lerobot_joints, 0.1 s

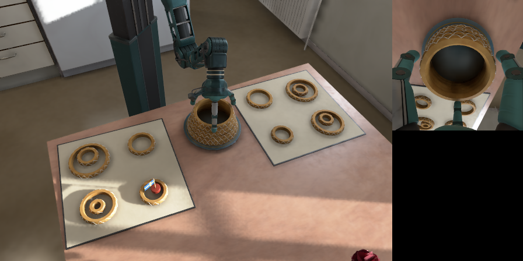R joints 34 21 116 -18 -100 -160, 410 -265 101, 0 0 -100, -45 89 0, 148, tips 0 -88 150, 76 44 150, -77 44 150. Torso joints 735. Base. Camera 709 -991 948, -29 56 -78, 89 46 0
{"j1.pos": 34.1, "j2.pos": 21.1, "j3.pos": 116.1, "j4.pos": -18.4, "j5.pos": -100.2, "j6.pos": -160.3, "grip.pos": 100, "thumb_x.pos": 0.0, "thumb_y.pos": -87.8, "thumb_z.pos": 150.3, "index_x.pos": 76.5, "index_y.pos": 44.1, "index_z.pos": 150.0, "middle_x.pos": -76.8, "middle_y.pos": 44.3, "middle_z.pos": 149.9, "t1.pos": 734.7, "forward.pos": 0.0, "left.pos": 0.0, "turn_left.pos": 0.0}

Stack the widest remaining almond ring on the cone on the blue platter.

{"j1.pos": 34.4, "j2.pos": 22.2, "j3.pos": 116.9, "j4.pos": -18.6, "j5.pos": -102.0, "j6.pos": -160.9, "grip.pos": 100, "thumb_x.pos": 0.0, "thumb_y.pos": -87.6, "thumb_z.pos": 150.8, "index_x.pos": 76.7, "index_y.pos": 44.0, "index_z.pos": 149.9, "middle_x.pos": -76.8, "middle_y.pos": 44.6, "middle_z.pos": 149.9, "t1.pos": 734.8, "forward.pos": 0.0, "left.pos": 0.0, "turn_left.pos": 0.0}
